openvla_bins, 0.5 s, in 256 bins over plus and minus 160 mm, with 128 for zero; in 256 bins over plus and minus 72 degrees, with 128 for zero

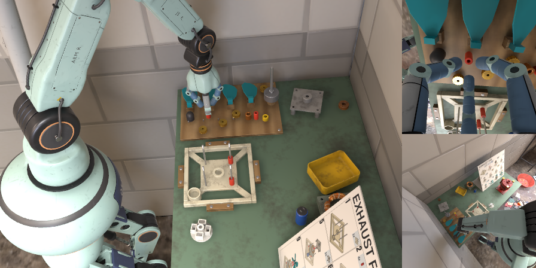R 18 -85 1350, 11 63 77, 91 25 -34, 24, tips 0 -20 146, 17 9 146, -18 10 146. Base. Camera 1035, -10 -64 -77

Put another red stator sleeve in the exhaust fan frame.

131 141 144 129 130 132 43 128 128 128 128 128 128 128 128 128 128 128 128
